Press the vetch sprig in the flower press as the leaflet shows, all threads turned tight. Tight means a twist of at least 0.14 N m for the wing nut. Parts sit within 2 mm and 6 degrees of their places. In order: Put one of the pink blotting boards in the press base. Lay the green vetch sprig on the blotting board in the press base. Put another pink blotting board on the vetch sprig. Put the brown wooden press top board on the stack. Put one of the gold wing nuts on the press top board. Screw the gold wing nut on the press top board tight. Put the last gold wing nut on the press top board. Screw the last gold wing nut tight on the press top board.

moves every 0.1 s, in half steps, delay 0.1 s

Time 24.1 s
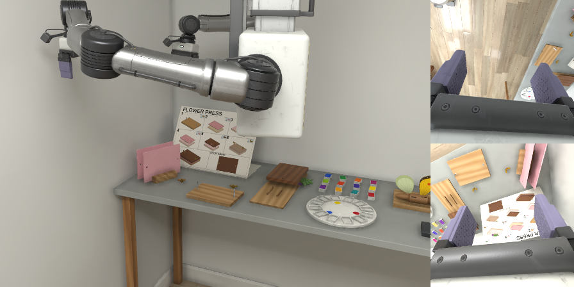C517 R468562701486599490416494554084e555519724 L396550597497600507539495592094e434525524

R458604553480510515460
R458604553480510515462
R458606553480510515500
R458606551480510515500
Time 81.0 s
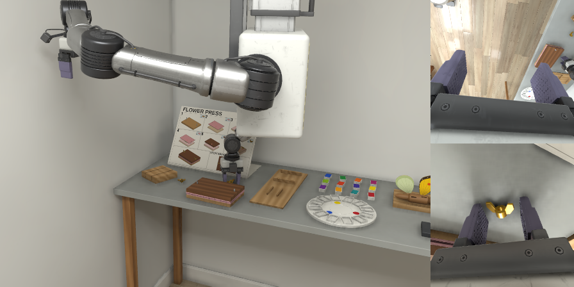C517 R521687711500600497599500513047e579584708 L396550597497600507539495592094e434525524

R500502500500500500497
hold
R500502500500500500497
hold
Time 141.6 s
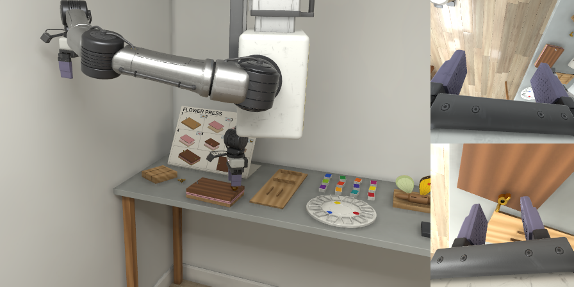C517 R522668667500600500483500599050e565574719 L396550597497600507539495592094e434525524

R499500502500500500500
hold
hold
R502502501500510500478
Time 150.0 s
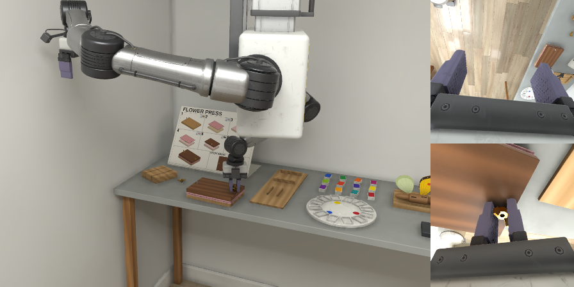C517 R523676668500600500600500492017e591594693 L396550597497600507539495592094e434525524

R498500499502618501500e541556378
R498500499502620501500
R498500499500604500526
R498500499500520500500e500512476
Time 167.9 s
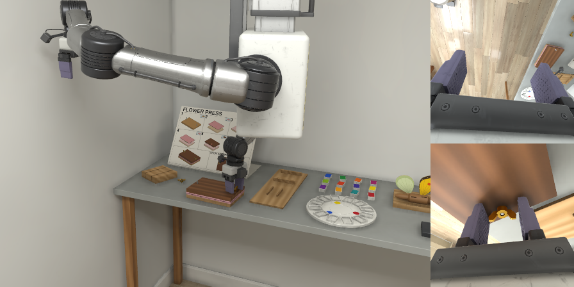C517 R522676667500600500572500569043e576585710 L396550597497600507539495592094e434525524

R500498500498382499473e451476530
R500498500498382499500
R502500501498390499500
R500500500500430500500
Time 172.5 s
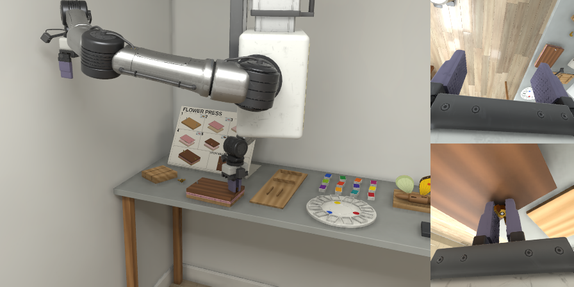C517 R522676667500600500583500556013e578586708 L396550597497600507539495592094e434525524

R498500499500500500500
R501500498
hold
hold
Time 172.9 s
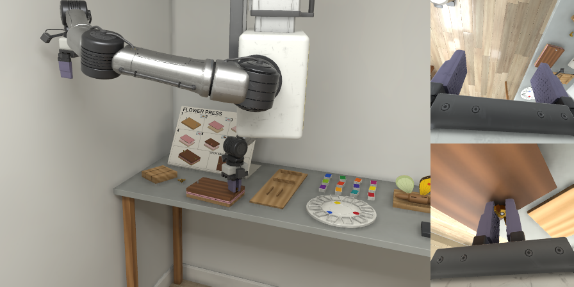C517 R522676667500600500584500555013e579587707 L396550597497600507539495592094e434525524

hold
hold
hold
R501500498500500500511
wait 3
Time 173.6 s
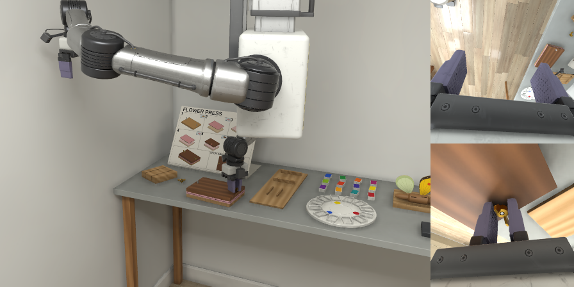C517 R523676667500600500583500555023e579587707 L396550597497600507539495592094e434525524

R499498502500500500519
R499490502
R500480500
R500470500
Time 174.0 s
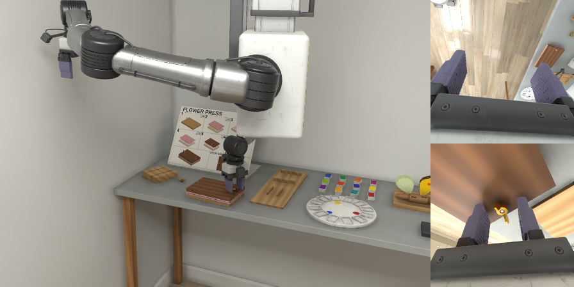C517 R522675667500600500583500555042e579586708 L396550597497600507539495592094e434525524

R500466500
R499472502
R500482500
hold
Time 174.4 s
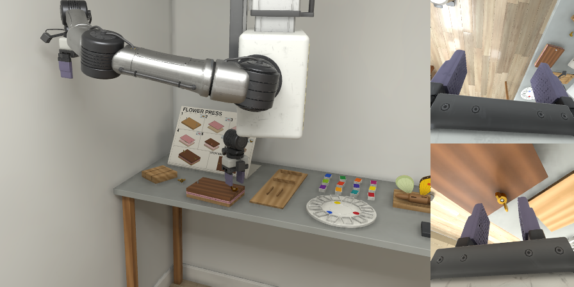C517 R522668667500600500583500555043e578581711 L396550597497600507539495592094e434525524

R500498500
hold
hold
R489490508500504500505
R477480520500506500500
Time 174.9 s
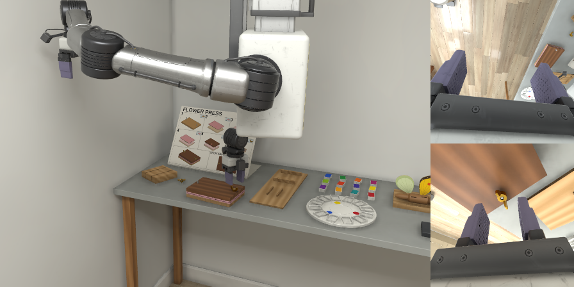C517 R522667667500600500584500555043e578580711 L396550597497600507539495592094e434525524

R458476538500510500500
R441478550500514500500e468484521
R424490564500516500500e465500514
R415504573500518500500e462516506
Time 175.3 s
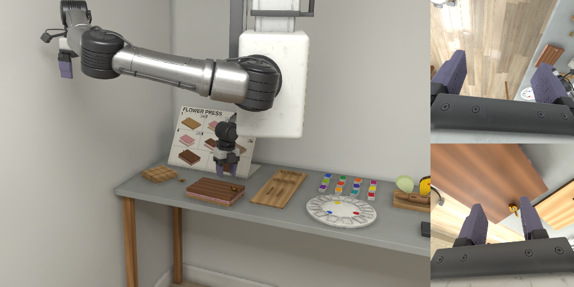C517 R512662676500600500588500547048e572576715 L396550597497600507539495592094e434525524

R412512576500520500500e460526501
R412514576500520500500e460534497
R412512576500520500500e458542491
R414512577502520501500
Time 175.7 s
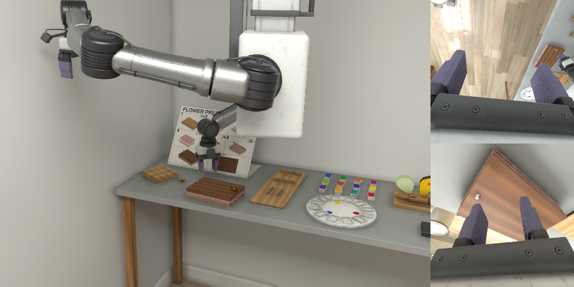C517 R495664691501600499593500535048e564582716 L396550597497600507539495592094e434525524

R414512577502520501500
R415514573502520501500
R423518566502518501500
R434524556502514501500
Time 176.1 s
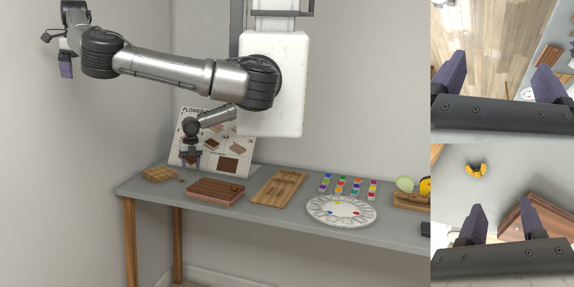C517 R474668709500600500598500519048e552591713 L396550597497600507539495592094e434525524

R455536539500510500500
R474546523500506500500
R491544509502504501500
R498532504
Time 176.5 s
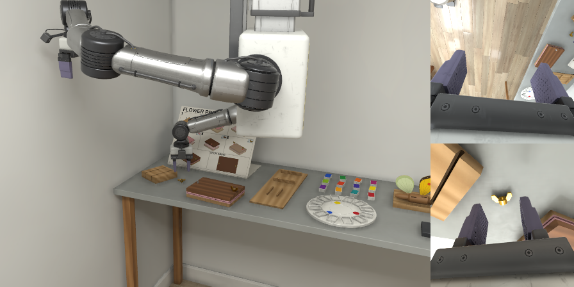C517 R465676717501600499599500512048e541599709 L396550597497600507539495592094e434525524

hold
R500504500
hold
hold
hold
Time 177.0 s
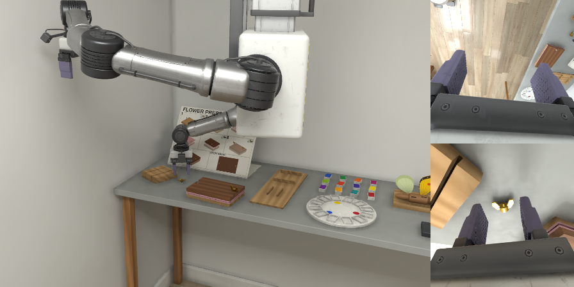C517 R465679717500600500599500512048e540601707 L396550597497600507539495592094e434525524

R500506500500498500500
R499512497
R499520497
R499526497500498500500
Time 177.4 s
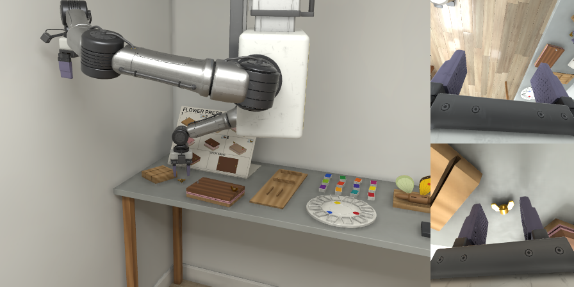C517 R465680717500600500599500513048e540602706 L396550597497600507539495592094e434525524

R501526498
R500522500
R500516500
R498510499
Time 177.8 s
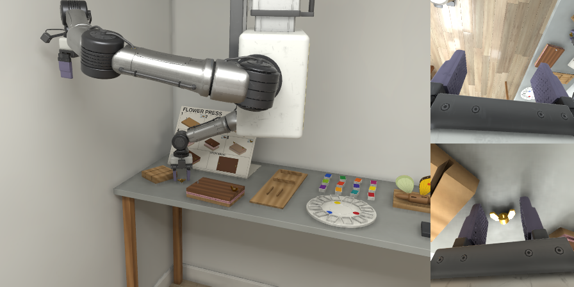C517 R465686716500600500599500513048e538604704 L396550597497600507539495592094e434525524

hold
hold
R502500501500500500496
hold
hold
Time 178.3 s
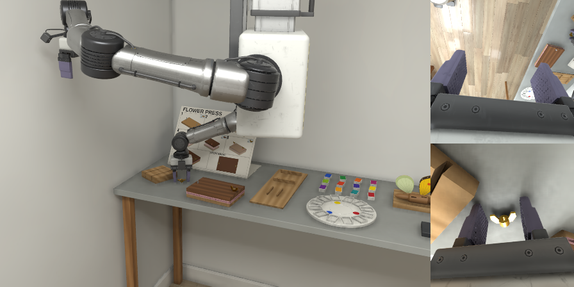C517 R465687716500600500599500513048e538605704 L396550597497600507539495592094e434525524

hold
hold
R500500500500500500496
hold
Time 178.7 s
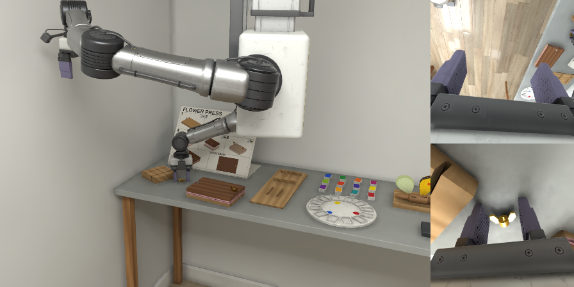C517 R465687716500600500599500513041e538605704 L396550597497600507539495592094e434525524

R500500500500500500496
hold
R500500500500500500496
hold
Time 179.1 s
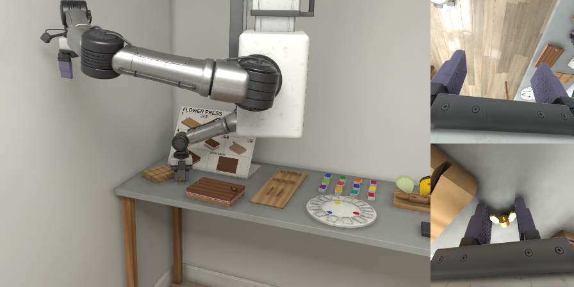C517 R465687716500600500599500513036e538605704 L396550597497600507539495592094e434525524

R500500500500500500496
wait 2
R500480500
R499458497
R493438492504494506500e524476520
R486430478509488513500e530474521
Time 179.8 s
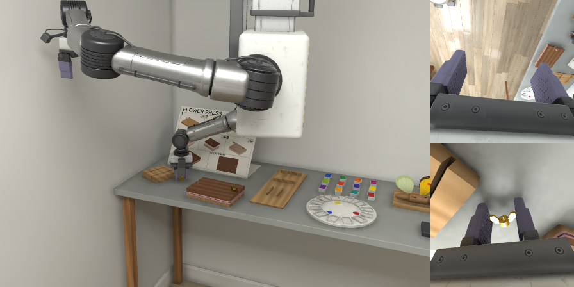C517 R465682716500600500599500513035e539603706 L396550597497600507539495592094e434525524

R479444464515482520500
R475466455518474528500
R477482454518464533500
R486488465516456536500
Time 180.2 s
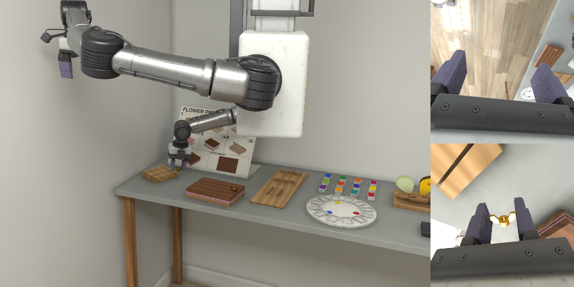C517 R461670709485598509595512527035e545599709 L396550597497600507539495592094e434525524

R492492474515452538500
R497494479514450537500
R500494480514450535500
R503492484514448535500
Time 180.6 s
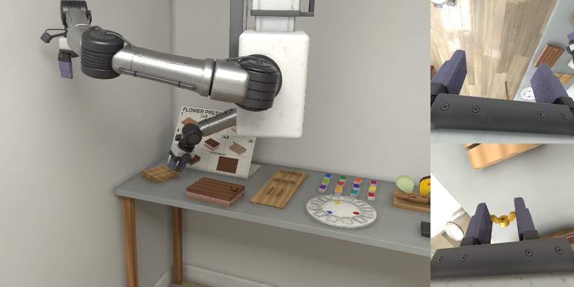C517 R459668703458590511577529556035e553595711 L396550597497600507539495592094e434525524

R507492485513448535500
R509490486513448535500
R508490488513448535500
R510492487511446534500
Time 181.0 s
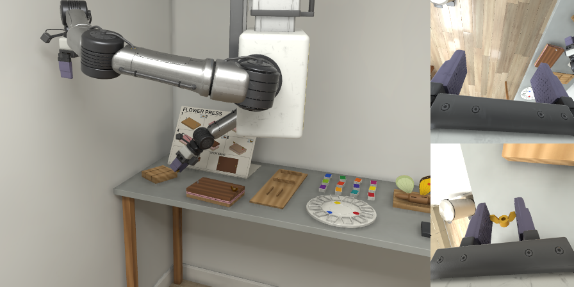C517 R460666699432573496535537586035e558588714 L396550597497600507539495592094e434525524

R510492487511446534500
R513492486511446534500
R516492485507444532500
R516492485505444531500e470486512
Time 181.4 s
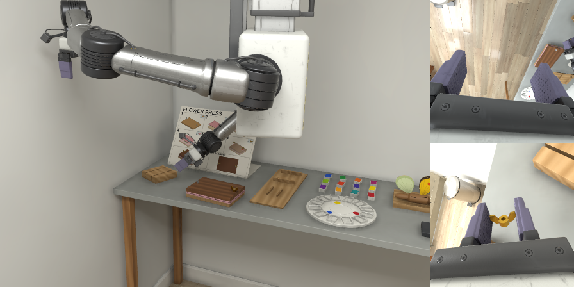C517 R462665696422556472489532594035e557582717 L396550597497600507539495592094e434525524

R518490484506444529500
R519492482504442529500
R524492482503440526500
R524492482502440523500
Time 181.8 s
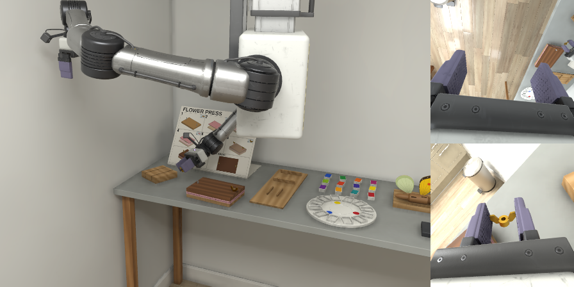C517 R467663693430541441444520581035e551581719 L396550597497600507539495592094e434525524

R525494483500440520500
R527494484498438519500
R532494484495438515500
R534494485495438511500
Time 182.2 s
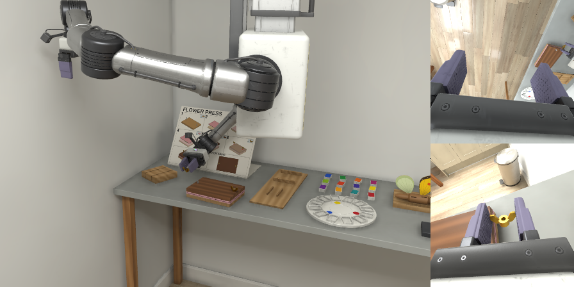C517 R471662690453533418415510552035e544585717 L396550597497600507539495592094e434525524

R533494487497436507500
R533498487496436505500
R530504488494440504500
R529512489494444504500
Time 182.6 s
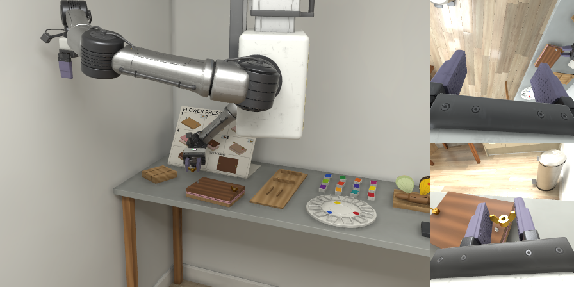C517 R480661687499528404400503502035e535590715 L396550597497600507539495592094e434525524

R524522491496452505500
R519530493496464503500
R511532494499478502500
R505530498499490502500
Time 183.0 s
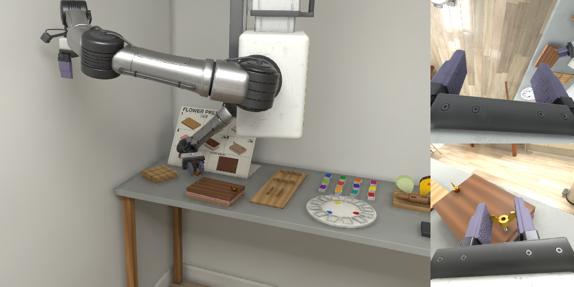C517 R485665685532525409406500467035e525596709 L396550597497600507539495592094e434525524

R502518501
hold
hold
hold
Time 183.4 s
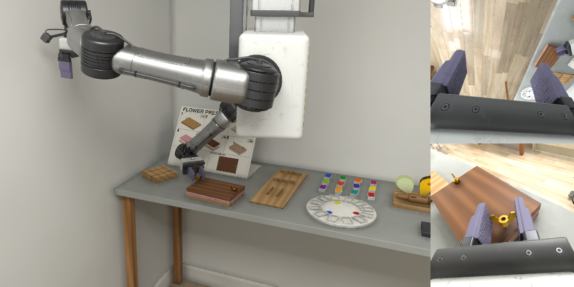C517 R486669685536525410407499462035e522599706 L396550597497600507539495592094e434525524

hold
R498500499
R499500497501500498500
R499502497
R501506498
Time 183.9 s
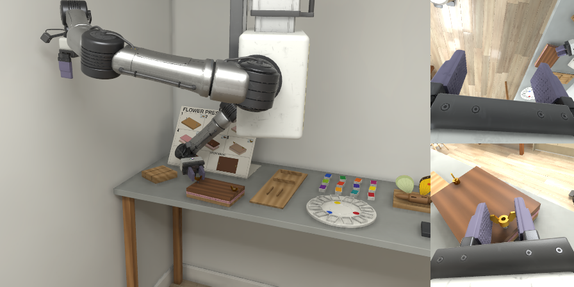C517 R486669685536525410407500463035e522599706 L396550597497600507539495592094e434525524

R500508500
R500508500
R500506500
hold
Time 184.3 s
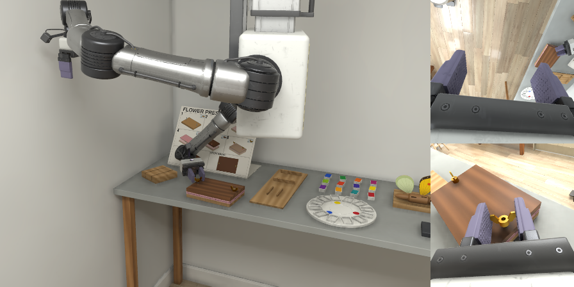C517 R486671685536524410407500462035e522600705 L396550597497600507539495592094e434525524

hold
hold
R501502498500500500515
hold
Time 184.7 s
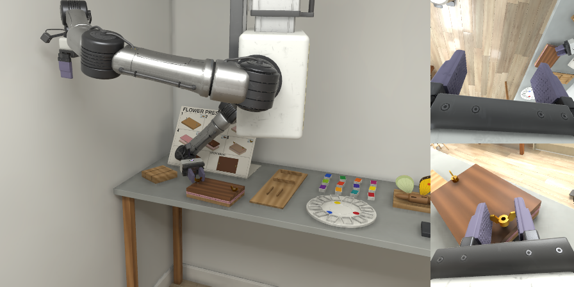C517 R486671685536525410407500462035e521601705 L396550597497600507539495592094e434525524

hold
hold
hold
hold
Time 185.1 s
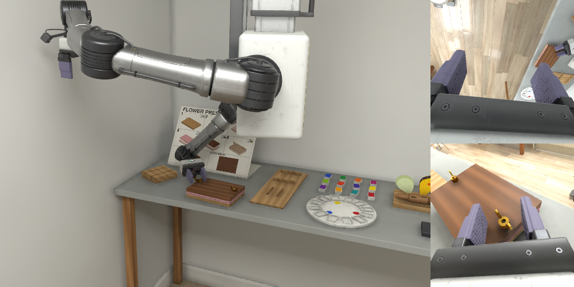C517 R486671685536525410407500462050e521601705 L396550597497600507539495592094e434525524

R498490499
R498474499e510476520
R487462490502510505500
R467454471502526514500
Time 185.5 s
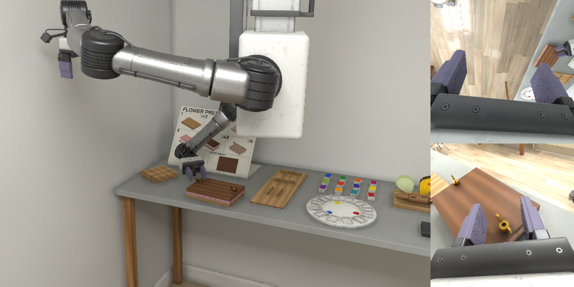C517 R485668684536525410407499463050e522599707 L396550597497600507539495592094e434525524

R449456454503540521500
R436458444506550525500
R430462443508558526500
R430468447509562524500
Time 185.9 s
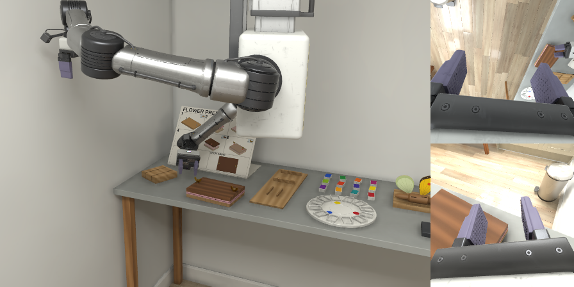C517 R476659675508531405402487488050e533590714 L396550597497600507539495592094e434525524

R436476457513562519500
R445482470515562509500
R456486486518564499500
R468492498519564491500
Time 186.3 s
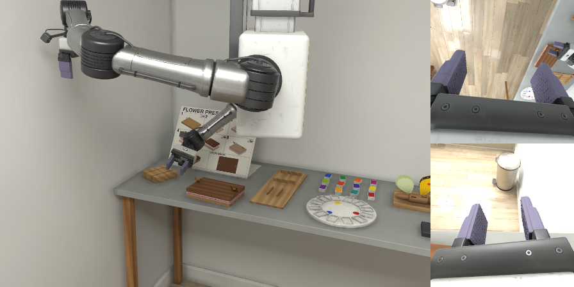C517 R461654666457539419410473534050e542585717 L396550597497600507539495592094e434525524

R477498507520560485500
R487504514520558481500
R493504521519556478500
R502508525519552474500e458450520
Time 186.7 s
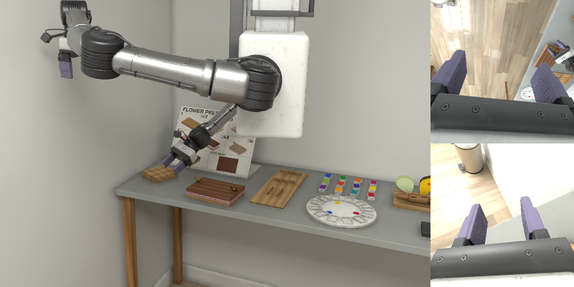C517 R457653667434556451430475567050e545578720 L396550597497600507539495592094e434525524

R513512533520546467500e463460514
R530520534519542458500e472470509
R544522538518538451500e480476506
R559526539517530444500
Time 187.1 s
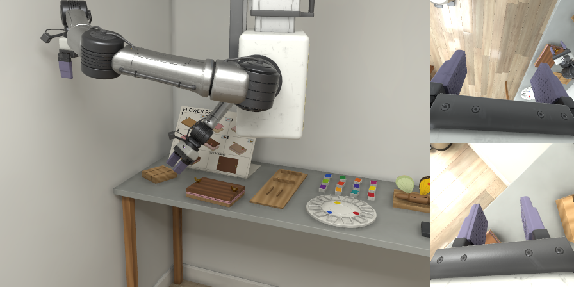C517 R461656674440578483450481584050e537569724 L396550597497600507539495592094e434525524

R572530540513520440500
R576530540510514441500
R569530537507510448500
R557528529505508456500
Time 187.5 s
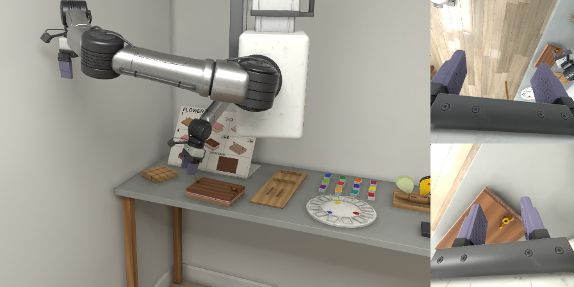C517 R476662683477597498457492590050e535565725 L396550597497600507539495592094e434525524

R543526522503506466500
R526522514501504478500
R515516509501502489500
hold
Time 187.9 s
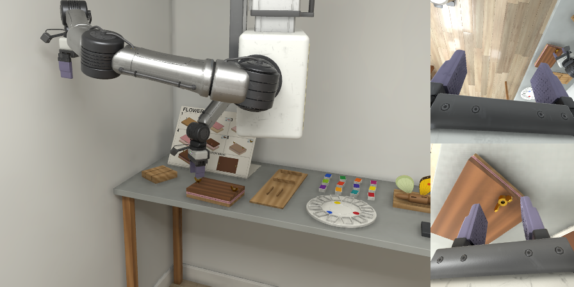C517 R484667687498600500459500591050e533566724 L396550597497600507539495592094e434525524

R500502500501500498500
hold
hold
R500502500500512500478
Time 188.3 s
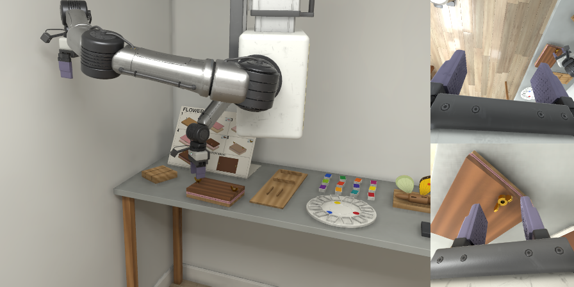C517 R485668687500600500460500591050e533567724 L396550597497600507539495592094e434525524

R500502500500524500500
R500502500500534500500
R500502500500544500500
R500504500500554500500
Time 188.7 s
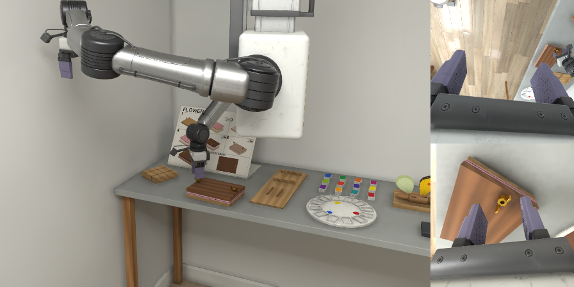C517 R485669687500600500479500598048e533567724 L396550597497600507539495592094e434525524

R500506500502560501500
R502506501502562501500
R500504500500560500500
R499504502500554500500
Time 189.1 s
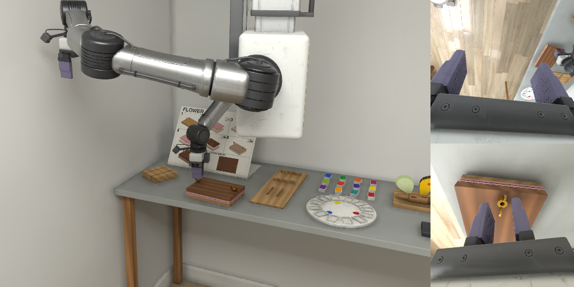C517 R485670687500600500523500597028e533569724 L396550597497600507539495592094e434525524

R499504502500548500500
R500506500500538500500
R500508500500528500500
R500516500500514500500
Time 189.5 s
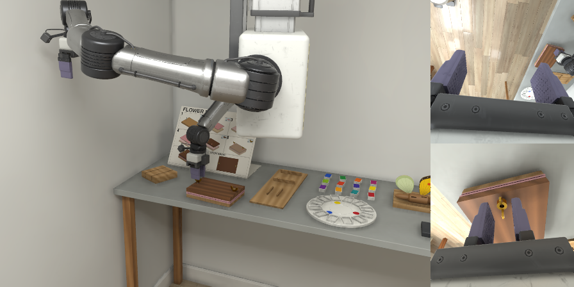C517 R485671687500600500554500584028e534570723 L396550597497600507539495592094e434525524

R500522500500504500489
R501522498
R500516500500506500500
R499508502500544500500
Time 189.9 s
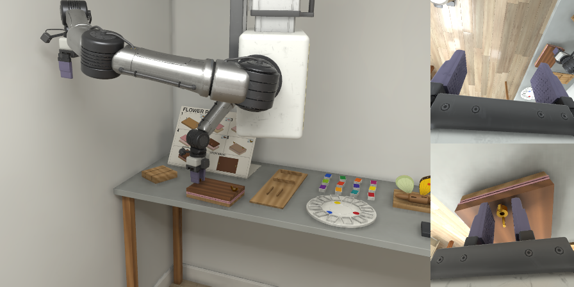C517 R485675687500600500558500582028e533573722 L396550597497600507539495592094e434525524

R500502500500584500500
R500502500500600500500
R500500500502604501500
R500500500502606501497
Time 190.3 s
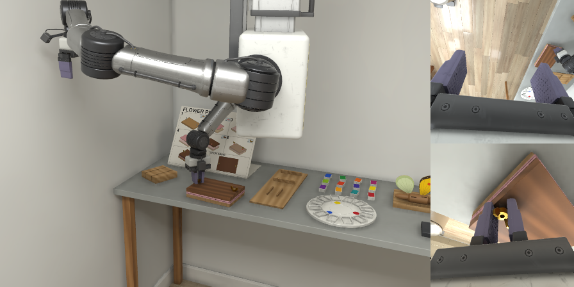C517 R485676687500600500594500534017e534574722 L396550597497600507539495592094e434525524

R500500500500606500496
R500500500500604500500
R500500500500604500500
R500500500500606500500
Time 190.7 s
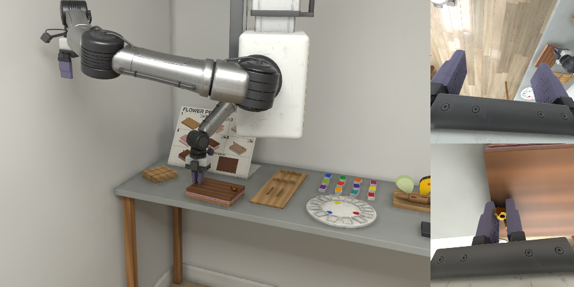C517 R485676687500600500594500466014e536576721 L396550597497600507539495592094e434525524

R500500500500606500500e503502499
R500500500500604500503
R500500500500604500500
R500500500500606500500
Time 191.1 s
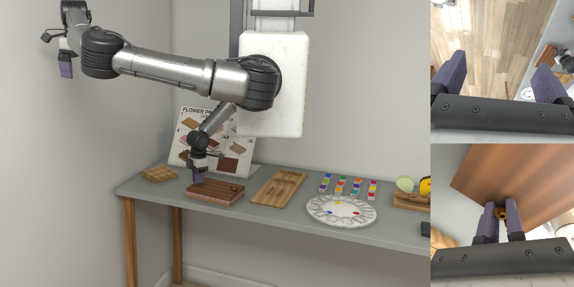C517 R485676687500600500534500406014e537577721 L396550597497600507539495592094e434525524

R498500499500606500500
R498500499500604500497
R500500500500590500526
R500500500500512500500
